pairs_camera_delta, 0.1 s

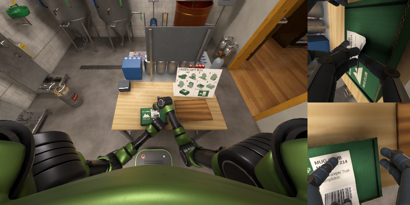R 60 61 938, 21 25 94, 98 -11 -19, 79, tips 0 -48 145, 12 48 146, -12 48 146. L 21 130 889, -5 -35 94, 4 94 35, 0, tips 0 6 145, 12 -7 146, -12 -7 147. Base. Camera 947, 0 -50 -87

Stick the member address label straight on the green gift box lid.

R: position x=+1 y=+3 z=+5 rotation rx=-0.2 ry=+0.9 rz=-0.3 grip=+6 thumb thumb_x=+0 thumb_y=-6 thumb_z=+0 index index_x=+0 index_y=+0 index_z=+0 middle middle_x=+0 middle_y=+0 middle_z=+0 | L: position x=+0 y=+2 z=-1 rotation rx=+0.0 ry=+0.1 rz=-0.1 thumb thumb_x=+0 thumb_y=+3 thumb_z=+0 index index_x=+0 index_y=-3 index_z=+0 middle middle_x=+0 middle_y=-3 middle_z=+0 | base forward=+0 left=+0 turn_left=+0.0
